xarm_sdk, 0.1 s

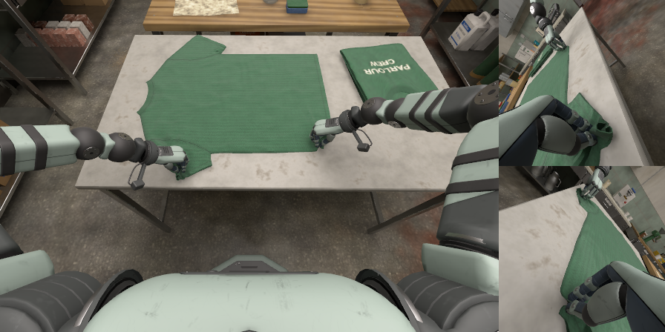R 533 -225 14, 0 3 -100, 26 97 3, 0, tips 12 28 105, 18 39 105, 4 42 106, -11 39 103. L 438 211 15, 1 -2 -100, -42 91 -2, 0, tips 12 -31 105, 18 -43 106, 4 -42 106, -10 -39 103. Base. Head 0 62. Camera 118 0 641, 47 0 -88, 0 -100 0
right.set_servo_cartesian([532.6, -225.5, 13.9, 178.4, -0.2, 164.9])
right.set_gripper_position(2)
right.move_thumb(11.9, 27.9, 104.6)
right.move_index(18.1, 39.4, 104.6)
right.move_middle(4.4, 41.9, 105.5)
right.move_ring(-10.9, 39.3, 102.5)
left.set_servo_cartesian([437.6, 210.8, 14.7, -178.9, 0.2, -155.4])
left.set_gripper_position(0)
left.move_thumb(12.5, -31.1, 105.1)
left.move_index(17.8, -43.3, 105.9)
left.move_middle(3.6, -41.8, 105.8)
left.move_ring(-10.5, -38.8, 102.7)
base.move(0.0, 0.0, 0.0)
head.move(-0.1, 62.0)

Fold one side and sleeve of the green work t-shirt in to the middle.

right.set_servo_cartesian([529.8, -226.3, 15.9, 178.7, -1.1, 164.9])
right.set_gripper_position(0)
right.move_thumb(18.5, 67.9, 80.9)
right.move_index(13.8, 16.5, 90.6)
right.move_middle(4.1, 29.6, 98.4)
right.move_ring(-10.4, 38.3, 102.6)
left.set_servo_cartesian([435.7, 211.0, 18.8, -179.3, -0.8, -155.9])
left.move_thumb(18.4, -72.0, 79.2)
left.move_index(14.5, -18.8, 92.4)
left.move_middle(4.4, -29.0, 98.6)
left.move_ring(-10.4, -38.8, 102.5)
head.move(-0.1, 61.9)
